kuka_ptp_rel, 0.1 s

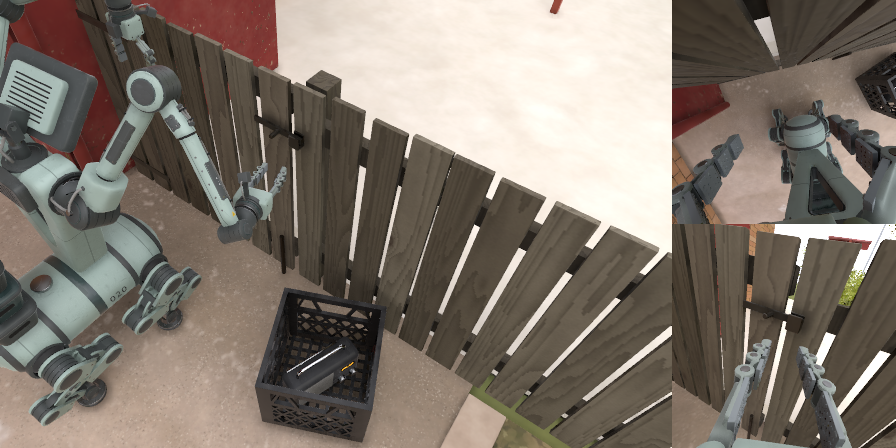R joints 149 15 109 125 98 103 32, 441 -459 754, 93 34 -17, 34 -94 0, 40. L joints 133 26 -98 89 -51 102 -116, 474 63 830, 0 0 -100, 0 -100 0, 116. Torso joints 11. Camera -234 -1084 1663, 54 33 -77, 57 -82 5

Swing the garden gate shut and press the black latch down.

END
